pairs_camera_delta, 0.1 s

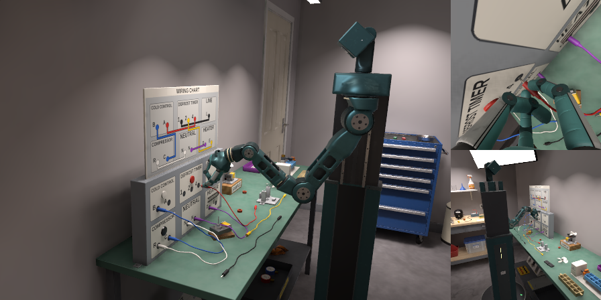R -87 141 1476, -58 78 22, 76 62 -20, 19, tips 0 29 107, 11 6 151, -10 6 150. Base. Camera 1504, 3 -98 -21

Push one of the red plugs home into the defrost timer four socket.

position x=-3 y=+0 z=+2 grip=-15 thumb thumb_x=+0 thumb_y=+0 thumb_z=+0 index index_x=-12 index_y=-5 index_z=-6 middle middle_x=+12 middle_y=-4 middle_z=-7 | base forward=+0 left=+0 turn_left=+0.0
